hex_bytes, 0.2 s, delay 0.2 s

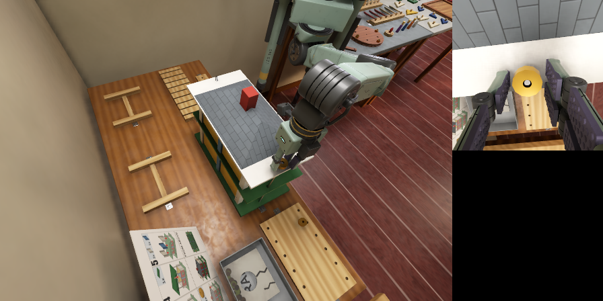R 184 471 273, 1 100 0, 93 -1 37, 37. Base. Camera 771, 6 84 54, 100 -7 0

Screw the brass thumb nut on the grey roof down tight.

8008008008057E62B6B0D800800800
